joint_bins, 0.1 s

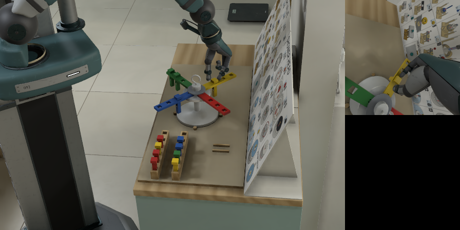R joints -78 47 94 21 -20, 178 546 129, 14 -34 -93, -8 93 -35, 15, tips 15 26 124, 15 68 124, 6 44 69. Torso joints 734. Base. Camera 1473 -173 1061, -74 32 -59, 44 90 -6

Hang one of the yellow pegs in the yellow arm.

128 128 128 128 128 48 128 128 128 128 128 128 128 128 128 128 128 128 128
